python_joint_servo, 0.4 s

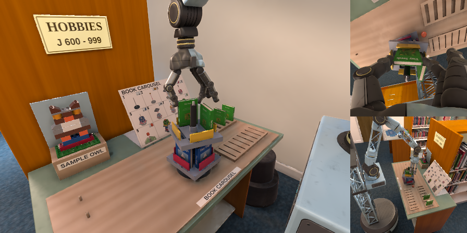R joints -19 16 -26 122 13 48 104, 556 -22 277, -6 5 -100, -50 -87 -1, 70, tips 0 -49 176, 30 102 174, 0 43 178, -30 100 175. Torso joints 550. Camera 182 450 499, 62 -66 -43, -74 -67 -5
arm.servo_j([-0.329, 0.284, -0.454, 2.134, 0.224, 0.834, 1.820])
arm.gripper.move(0.070)
arm.move_thumb(0.000, -0.049, 0.176)
arm.move_index(0.030, 0.102, 0.174)
arm.move_middle(0.000, 0.043, 0.178)
arm.move_ring(-0.030, 0.100, 0.175)
torso.move(0.550)

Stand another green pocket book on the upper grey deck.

arm.servo_j([-0.326, 0.294, -0.451, 2.139, 0.231, 0.820, 1.814])
arm.gripper.move(0.055)
arm.move_thumb(0.000, -0.028, 0.172)
arm.move_index(0.030, 0.101, 0.174)
arm.move_middle(0.000, 0.012, 0.170)
arm.move_ring(-0.030, 0.099, 0.175)
